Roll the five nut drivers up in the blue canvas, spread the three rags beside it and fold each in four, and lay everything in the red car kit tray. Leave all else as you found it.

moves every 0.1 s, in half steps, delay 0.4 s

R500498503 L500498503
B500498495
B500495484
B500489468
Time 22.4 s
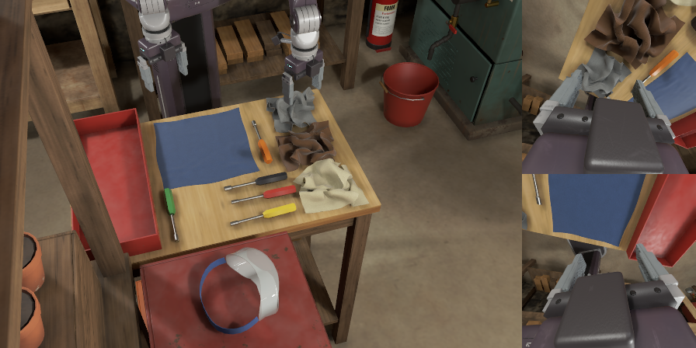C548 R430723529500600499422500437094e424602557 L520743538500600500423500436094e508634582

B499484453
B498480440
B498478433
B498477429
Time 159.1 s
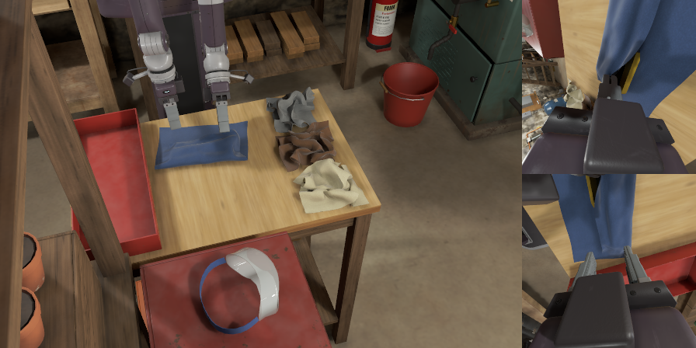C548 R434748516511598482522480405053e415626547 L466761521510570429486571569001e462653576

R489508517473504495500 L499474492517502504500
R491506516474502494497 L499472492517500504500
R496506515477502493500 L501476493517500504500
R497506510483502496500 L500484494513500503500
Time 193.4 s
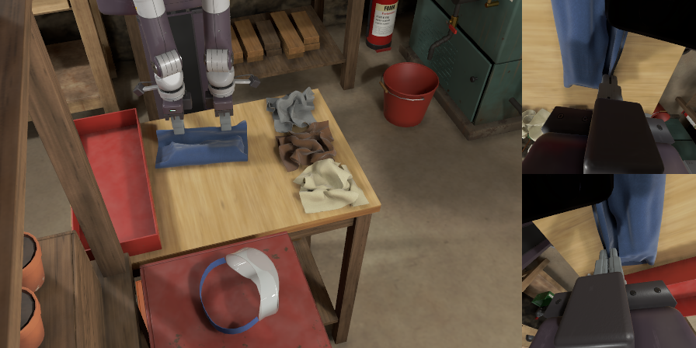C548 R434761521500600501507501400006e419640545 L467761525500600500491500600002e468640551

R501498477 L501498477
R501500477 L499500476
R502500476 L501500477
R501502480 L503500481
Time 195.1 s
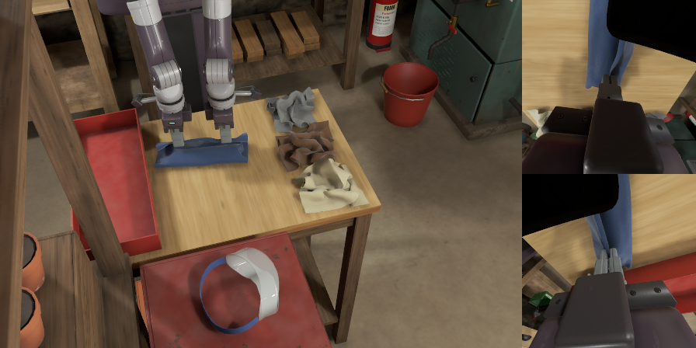C548 R435760508500600501507501400006e417644541 L468760511501600500491500600002e469645549

R501500480 L501498480
R502500479 L501498480
R501500480 L503500481
R503498481 L501500483499500502500
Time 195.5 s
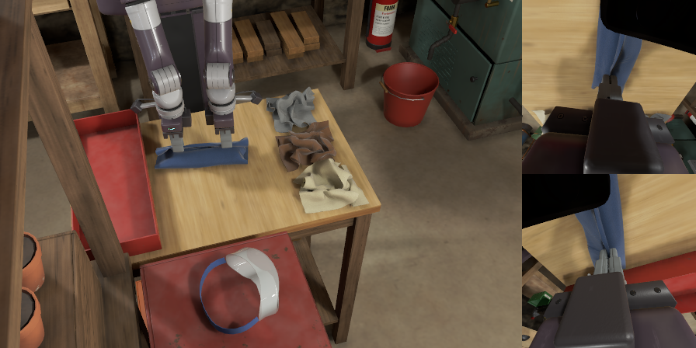C548 R435760503500600501507501400006e416646539 L468760506500600500491500600002e469648549

R501498483498500499500 L501498483
R499498489 L500498487
R501498493 L499498492
hold
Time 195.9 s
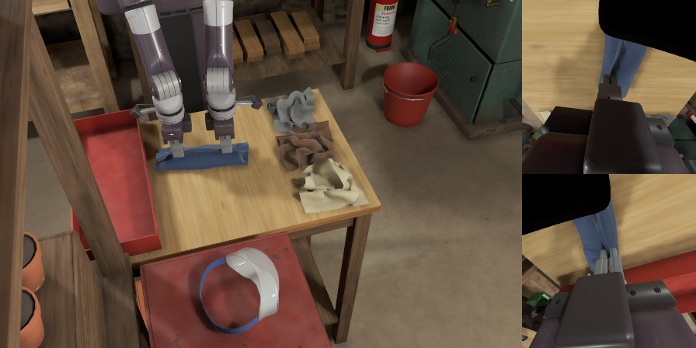C548 R436760498500600501507501400006e416649537 L469760502501600500491500600002e469651548

R500498500
hold
hold
R500500497 L501500496
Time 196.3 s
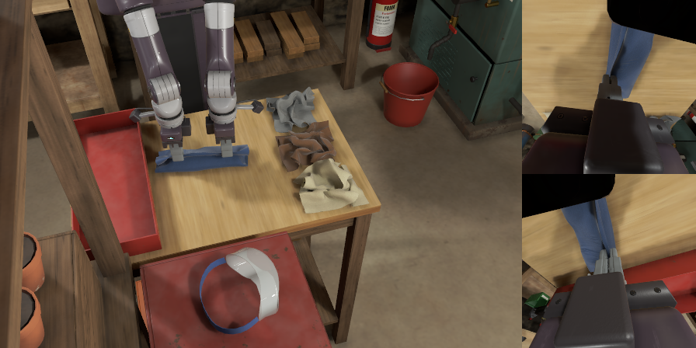C548 R436760495500600500507500400006e415651536 L469760498500600500491500600002e470654548

R501502490 L501502490
R502504486 L502502486
R502504486 L502504486
R500506484 L501506483
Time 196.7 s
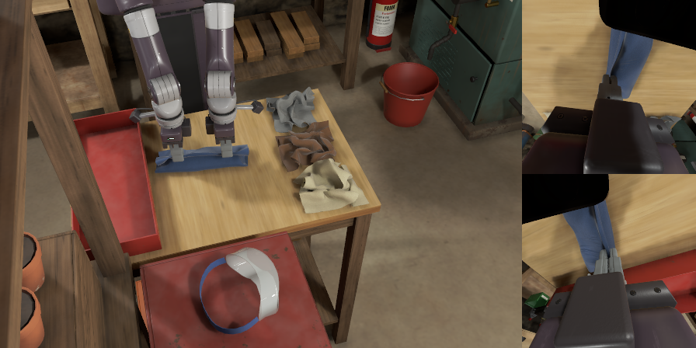C548 R436760494500600500507500400006e415651536 L469760498500600500491500600002e470654548

R500508484 L500508484
R500508487 L500508487
R501506490 L501508493
R500504497 L500502497
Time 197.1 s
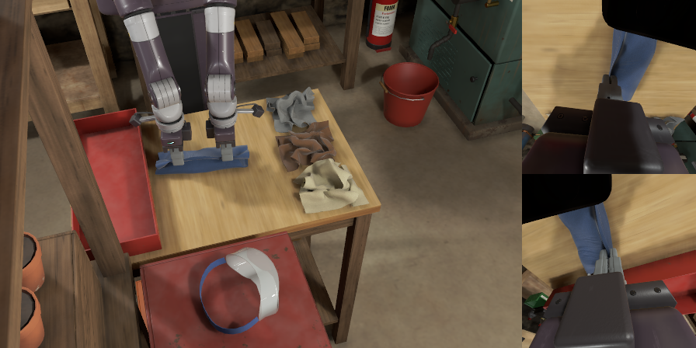C548 R436761491500600500507500400006e415654535 L469761495500600500491500600002e470658547

L500498500
hold
hold
hold
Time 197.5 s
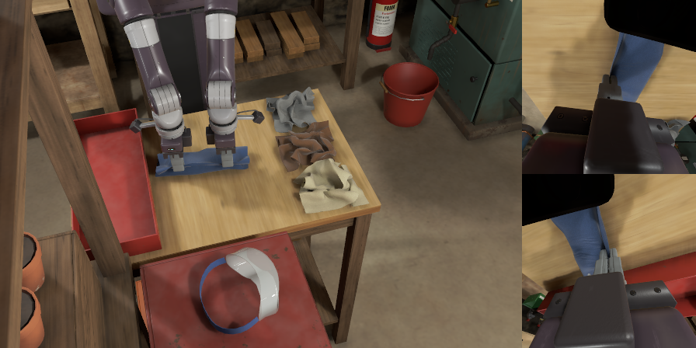C548 R436763488500600500507500400006e415658534 L469764492500600500491500600002e470664547

R501498498500500500510 L500498500500502500510
R501498496497500500516 L501498496498502499520
R501498493 L501498493497500500500
R499498492497500500505 L499498492497500500505
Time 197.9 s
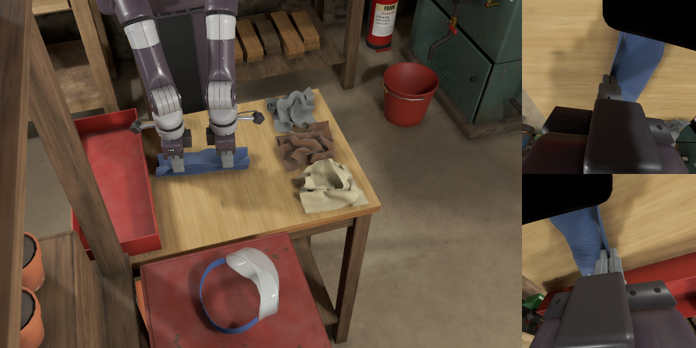C548 R436764488500600500507500400006e415658534 L469764492500600500491500600002e470664547

R499498489497500500500 L501500490496500499500
R500498487496500499505 L501500490496500499505
R502498486496500499500 L500498487496500499500
R502500486494500500500 L502498486494500500500
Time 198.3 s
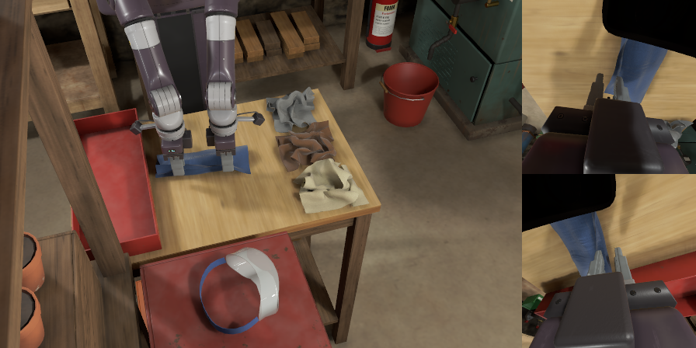C548 R437764487500600499507499400022e415659534 L469764490500600499492501600022e470665547

R500500484493500499500 L502500486494500500500
R501498483493498499500 L503500484494500500500
R501498483494500500500 L501498483493500499500
R501500483494500500500 L501498483
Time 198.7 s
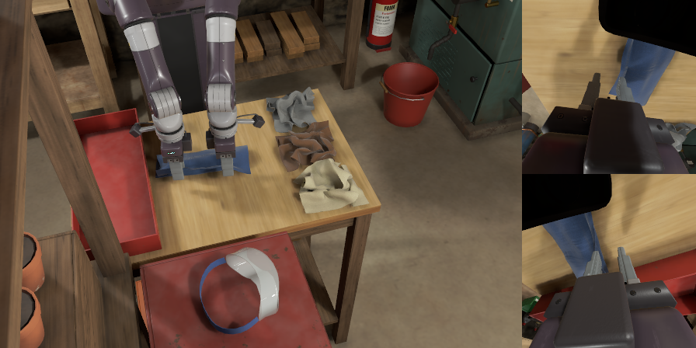C548 R437764484500600497507497400032e414661533 L470764487501600496492504600032e470668547

R502500486496500499500 L500498487496500499500
R499498492496500499500 L501500493496500499500
R500498497
hold
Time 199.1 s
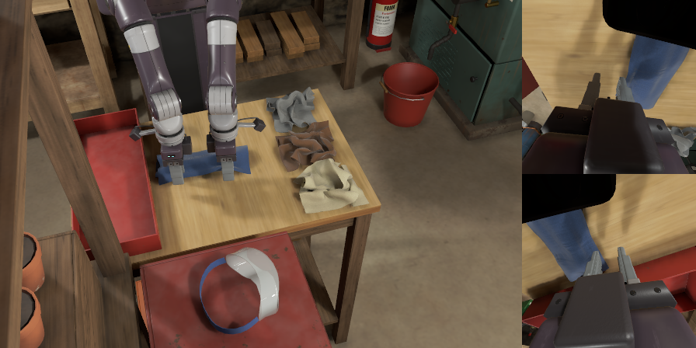C548 R437764480500600492507492401032e414662533 L470764483500600492492508599032e471671547

hold
hold
hold
hold
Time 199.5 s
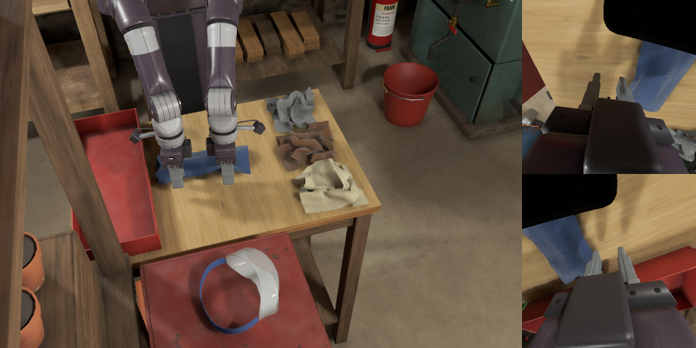C548 R437764477501599490507489401032e414664533 L470764481501599490492510599032e470674548

L500496506
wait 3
R500486506501498498509 L499486507500498500509
R498476512501496498518 L498476514501496498518
R496470517501496498500 L498470521501496498500
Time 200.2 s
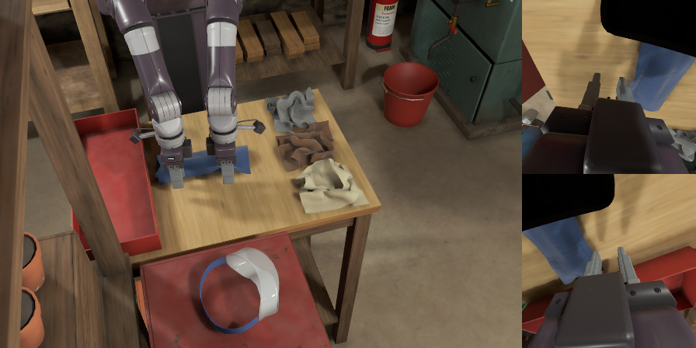C548 R437764477501599489507489401032e414664533 L470764481501599490492510599032e471673548

R498470524503496500511 L497470529504494498511
R497474537507494501500 L495472540507494501500
R498480548509494502511 L493480552509496502511
R498486556510496503500 L491486560509496502500
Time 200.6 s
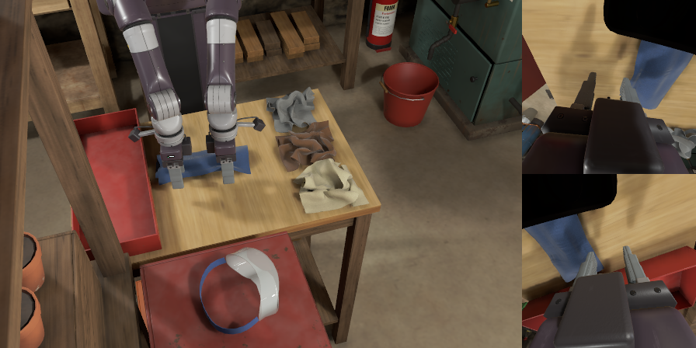C548 R437762478502599490509490401050e414661533 L470762482502599490491510599050e470669547

R495488556509496502500 L489490559509494502500
R494496550507496501500 L490496552509496502500
R496502541504496501500 L492502543506498502504
R497508534 L495510537504498501500
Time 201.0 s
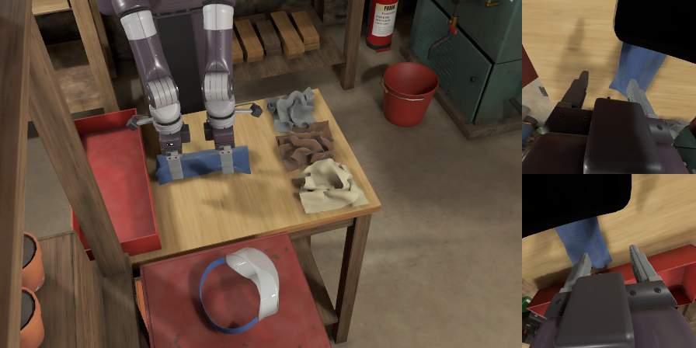C548 R437757485502600494512494401072e414652535 L469757490502600494487506599072e470656548

R495510530502498501504 L495510530503496500500
R496510523502498501500 L495510525
R497508516 L496508517
R497504510 L498504509
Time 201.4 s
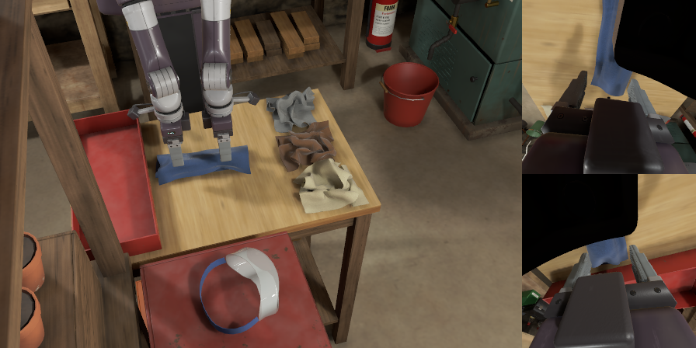C548 R436756495501600499515499401072e415647537 L467756500500600499484501599076e469648549

L499500504500500500503
hold
hold
hold
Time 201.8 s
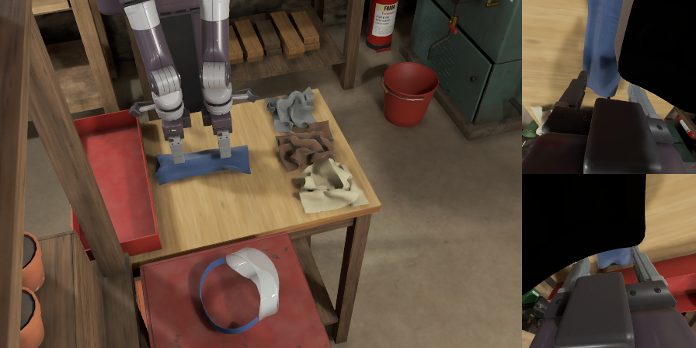C548 R435759500500600499517499401076e416647538 L466759505500600500482500598076e468647549

hold
hold
hold
L500498500
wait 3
R501508498 L500510500
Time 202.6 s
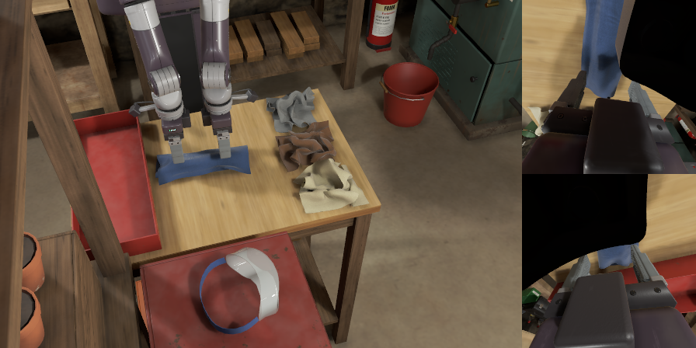C548 R435759500500600500517500401076e416647539 L466759506500600500482500598079e468647549

R503520497500500500504 L500522500500500500503
R501526496 L500526500
R501522496500502500500 L498522499499502502500
R500512500
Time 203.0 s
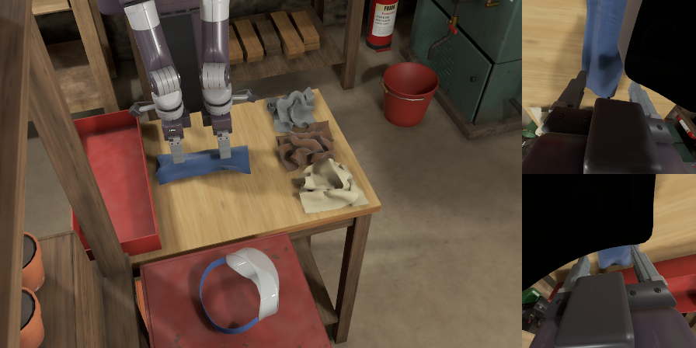C548 R435759500500600500517500401076e416647539 L466759505500600500482500598079e468648549

L500502503
L500498503
hold
hold
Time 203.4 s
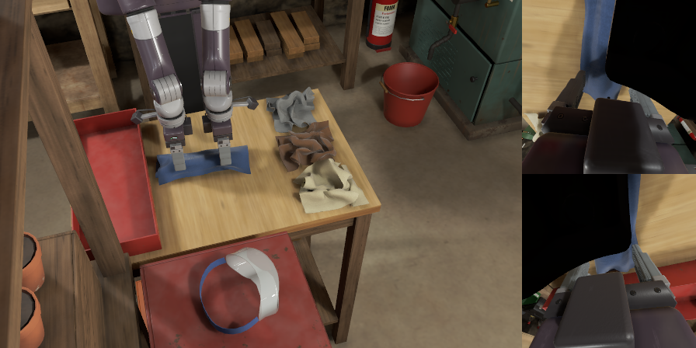C548 R436764499500600500516500401080e416652537 L466765505500600500483500599082e468652548

hold
R499502502 L499500502
R499506502 L500504503
R500508500 L500508503
R502508501 L500510503
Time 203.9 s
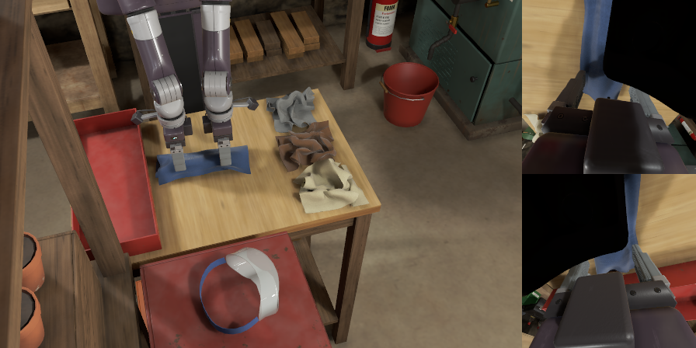C548 R436765499500600500516500401080e416652537 L466765505500600500483500599082e468653548

R500510503 L499510502
R500510503 L499510502
R499510502 L500510503
R499508502 L500510503
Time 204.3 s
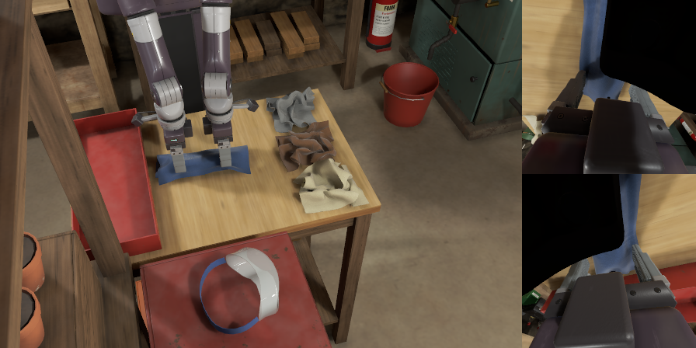C548 R436766499500600500516500401080e416653537 L466766505500600500483500599082e468654548

R499510502 L500510503
R500510503 L500510503
R500508503 L500510503
R500506503 L500508503
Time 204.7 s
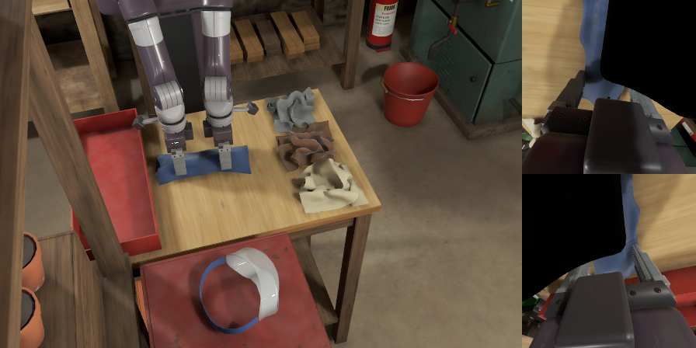C548 R436769499500600500516500401080e417656537 L466769505500600500483500599082e468656548

R499504502
hold
hold
R502498501500500500497 L500498500501500498497
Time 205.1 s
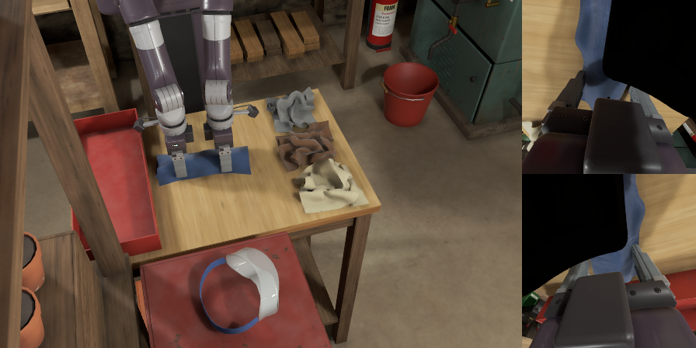C548 R436771499500600500516500401080e417658537 L466771505500600500483500599082e468659547

R501498498 L501498498
R501498498500500500497 L501498498500500500497
R500498497 L500498497
R500498497500500500497 L500498497500500500497
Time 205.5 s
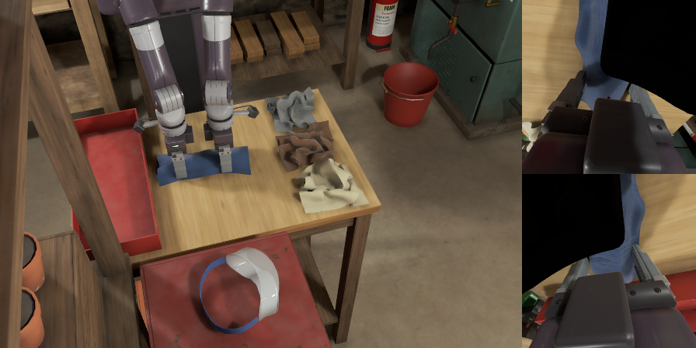C548 R436771499500600500516500401079e417658536 L466772505500600500483500599081e468659547

R501496498 L501498498
R501496498500500500497 L501498498500500500497
R501498498 L500496497
R501498498500500500497 L501498498500500500497
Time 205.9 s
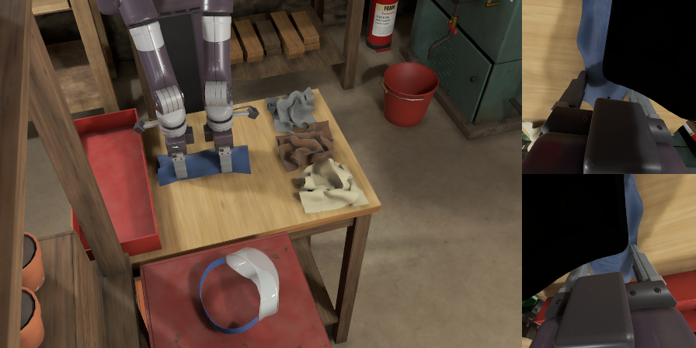C548 R436771498500600500516500401071e417659536 L466772504500600500483500599073e468660547

R500498500 L500498500
hold
hold
R501498496 L503498497
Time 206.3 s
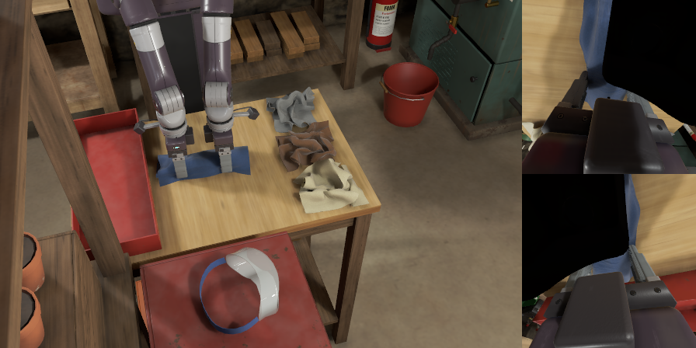C548 R436771497500600500516500401068e417659536 L466771503500600500483500599069e468660547

R503498490498498499500 L502498491497498500500
R504498483 L504498485
R505498478498498499500 L506498484500496500500
R507498477500496500500 L507498480500496500500
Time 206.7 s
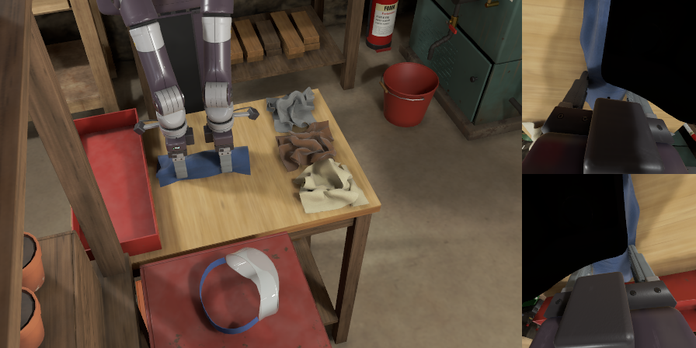C548 R436771497500600500516500401068e417659536 L466771503500600500483500599069e468661547

R508498475500496500497 L507498477498496499497
R508498472497496500500 L507498477
R508498472497496500500 L507498477499496502497
R510498472498496499500 L507498477499496502500
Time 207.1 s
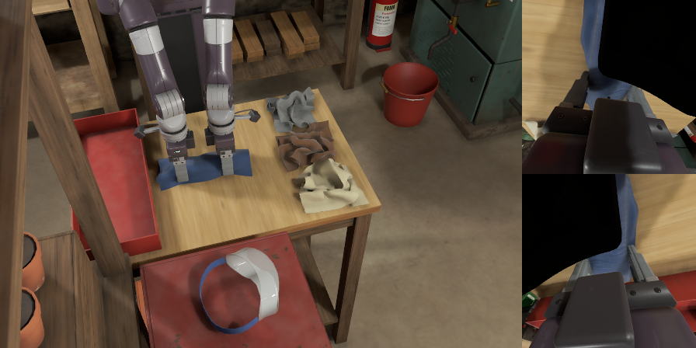C548 R437771493500600500517500402066e416662535 L467771500500600500481500598068e469663547

R509498474 L508496478498496499500
R507498477498496499500 L506498481
R504498483 L503498484497498500497
R503498487 L503498490
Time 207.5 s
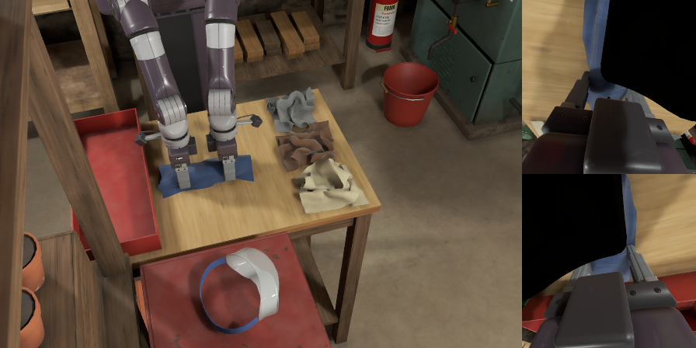C548 R439771487500600499520499402065e416667534 L469771494500600499479501598064e470668547

R502498491 L504498493
R501498496
hold
L500496503500500500497
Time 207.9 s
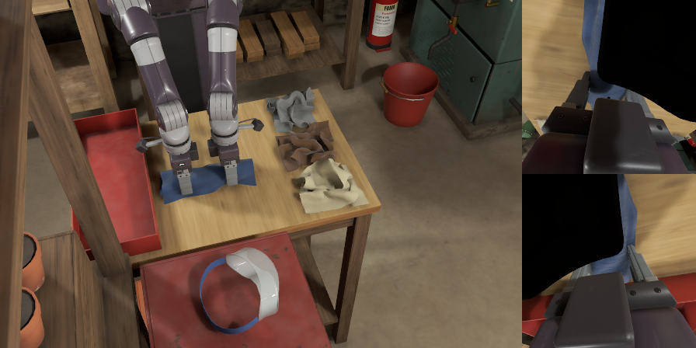C548 R440771482501600499522498403065e416672533 L470771490500600498477502597063e471674548

hold
hold
hold
hold
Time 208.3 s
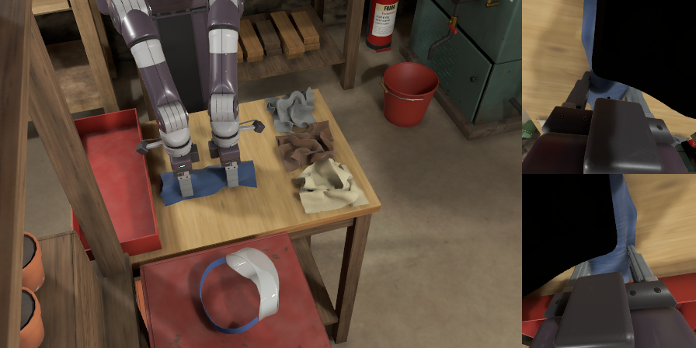C548 R441771480501600498522498403065e415674533 L470771488500600498477502597061e471676548

hold
hold
hold
hold
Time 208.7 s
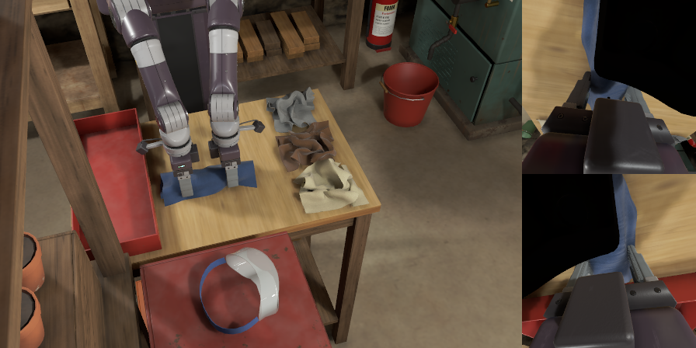C548 R441771480501600498522498403065e415674533 L470771488500600498477502597061e471676548

R499498504500498500500
hold
hold
hold
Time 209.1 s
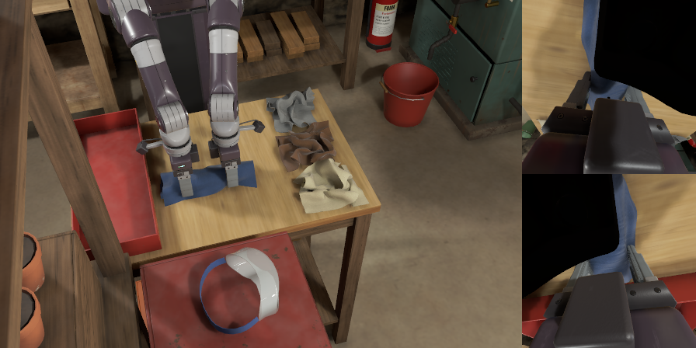C548 R441771480501600498522498403065e415674533 L470771488500600498477502597061e471676548

hold
hold
hold
hold
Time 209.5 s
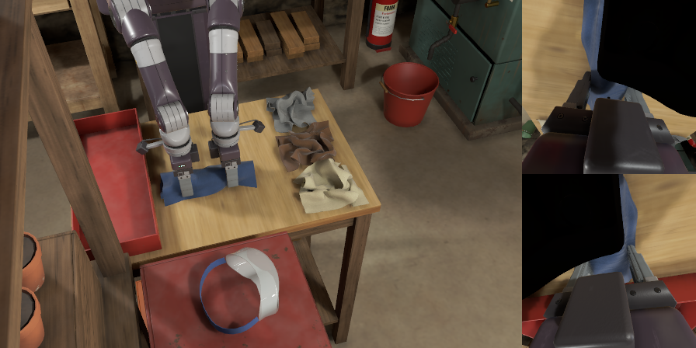C548 R441771480501600498523498403065e415674533 L470771488500600498477502597061e471676548

hold
hold
hold
hold
